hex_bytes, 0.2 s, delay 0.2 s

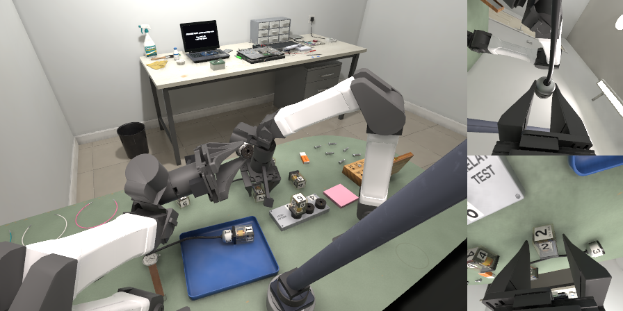R 69 583 601, -8 94 32, -97 -1 -23, 60. L 8 318 454, 95 -23 23, -27 -95 15, 31. Camera 611, -1 59 81, 100 2 0

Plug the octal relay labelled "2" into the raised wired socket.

80B7FB81980D80C7FC331801800800800800800B8D
